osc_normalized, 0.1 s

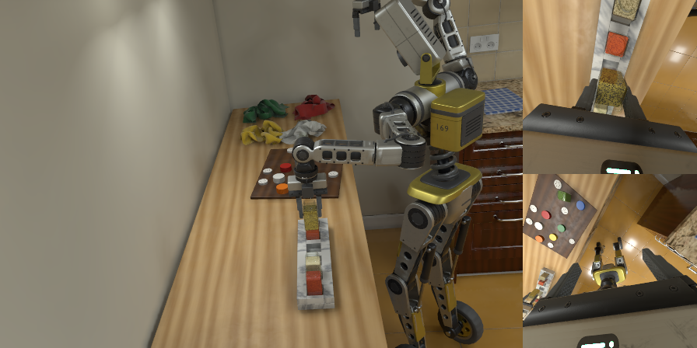R 390 -103 518, 0 0 -100, 0 -100 0, 110. L 36 617 165, 0 0 -100, -70 -72 0, 43. Base. Camera -936 1505 974, 72 -54 -45, -64 -75 -13

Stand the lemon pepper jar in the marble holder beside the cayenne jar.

[0.000, 0.000, 0.000, 0.000, 0.000, 0.000, -1.00, 0.001, 0.000, -0.109, 0.000, 0.000, 0.000, 0.39, 0.000, 0.000, 0.000]
